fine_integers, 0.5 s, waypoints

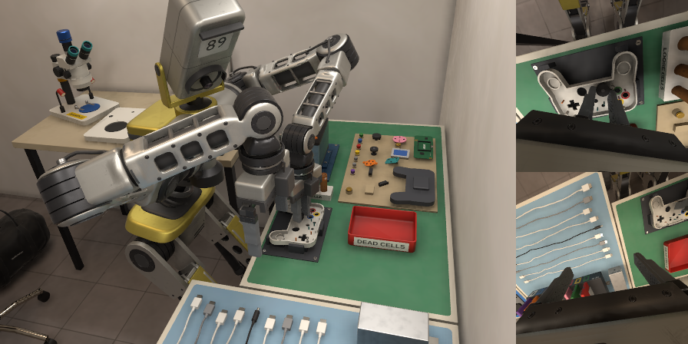R 354 -317 247, 0 0 -100, 0 100 0, 110. L 307 -29 40, 0 0 -100, 34 94 0, 23. Base. Camera 607 -848 738, -37 75 -54, 92 39 -9
35375,-31725,24711,-6,-31415,-1,11000,30674,-2913,4015,-5448,-30938,7,2263,0,0,0

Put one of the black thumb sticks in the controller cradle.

35363,-31751,24703,-6,-31415,-2,11000,30674,-2912,3564,-5460,-30941,17,1897,-3,2,1
